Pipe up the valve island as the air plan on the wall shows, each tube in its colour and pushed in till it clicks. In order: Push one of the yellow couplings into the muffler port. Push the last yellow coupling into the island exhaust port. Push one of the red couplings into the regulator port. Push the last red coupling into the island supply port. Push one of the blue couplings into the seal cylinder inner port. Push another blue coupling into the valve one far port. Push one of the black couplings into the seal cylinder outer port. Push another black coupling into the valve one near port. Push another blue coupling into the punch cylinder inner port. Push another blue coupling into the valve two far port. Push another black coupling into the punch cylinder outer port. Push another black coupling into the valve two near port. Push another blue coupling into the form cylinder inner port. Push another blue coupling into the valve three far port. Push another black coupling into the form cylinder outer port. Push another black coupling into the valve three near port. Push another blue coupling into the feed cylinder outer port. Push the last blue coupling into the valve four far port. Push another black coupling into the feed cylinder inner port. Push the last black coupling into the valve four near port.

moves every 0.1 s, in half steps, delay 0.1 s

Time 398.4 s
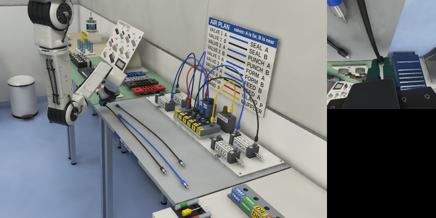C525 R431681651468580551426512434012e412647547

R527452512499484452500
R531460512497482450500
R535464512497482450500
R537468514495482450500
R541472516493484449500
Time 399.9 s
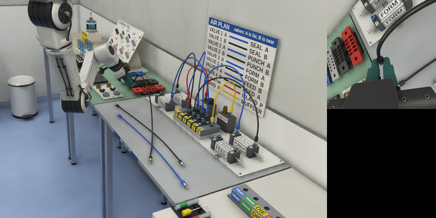C525 R471661666555574538521532408012e420642567

R598506538474472466500
R606510542474474470500
R600516542479480479500
R582522539487486487500
R558524528492492494500
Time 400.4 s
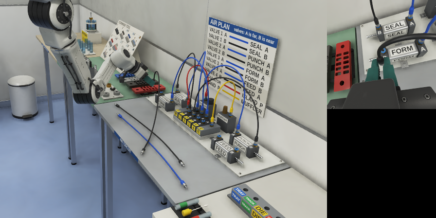C525 R497664677566566536545503411012e431636579

R537524518
R519516509500498500500
hold
hold
hold
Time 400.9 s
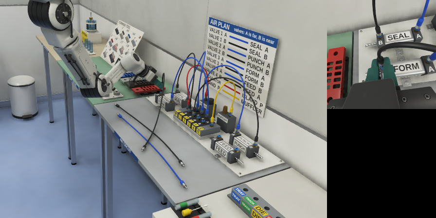C525 R504669680566566536548500412012e434633582

hold
hold
hold
hold
R498506500
R498510498
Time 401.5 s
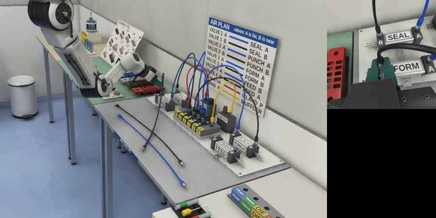C525 R504669680566566536548500412012e434633582

R498512498
R500508498
R500508500
R500508500498500500500
R500508500
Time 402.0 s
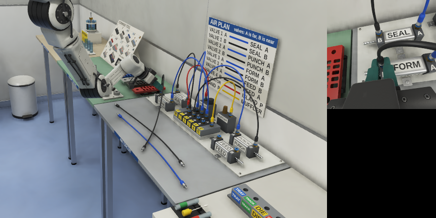C525 R504672680566566536548500412012e434634581

R498508500500500502500
R498508500
hold
hold
hold
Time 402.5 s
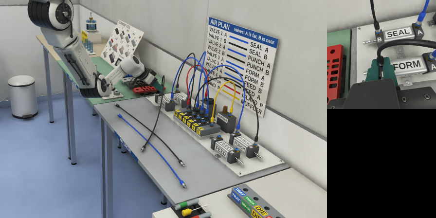C525 R504672680566566536548500412012e434634582

R498512500500500500500
R496518498
R496522498
R494526498
R494530498498500506500
